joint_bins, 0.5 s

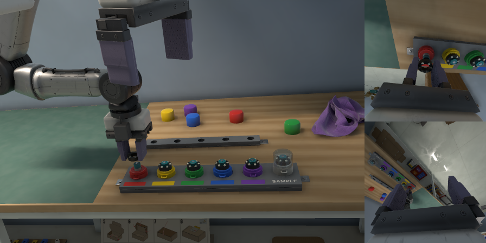R joints 79 11 -82 101 80 -97 89, 446 49 383, 0 0 -100, 0 -100 0, 94. L joints -38 -9 10 130 0 -91 100, 154 259 79, 0 0 -100, 92 40 0, 31. Torso joints 551. Base. Camera 752 -289 500, -57 71 -41, 80 58 -11

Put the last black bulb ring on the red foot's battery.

128 128 128 128 128 128 128 255 129 129 127 125 128 130 129 74 127 128 128 128
